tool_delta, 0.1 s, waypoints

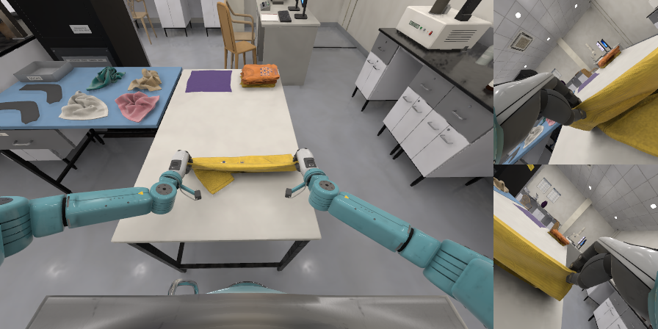R 191 545 444, -1 81 58, -1 -58 81, 0, tips 14 36 125, 21 48 125, 7 50 125. L -219 546 436, -2 81 59, 1 59 -81, 0, tips 15 -34 125, 21 -49 125, 6 -50 126. Base. Head 0 52. Camera 1447, 0 79 62, 100 0 0

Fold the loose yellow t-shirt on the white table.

R500516495504500500501t506537481i497477488m498488494 L500484495501500500500t505464482i497524487m499513493 B500500500 E500500
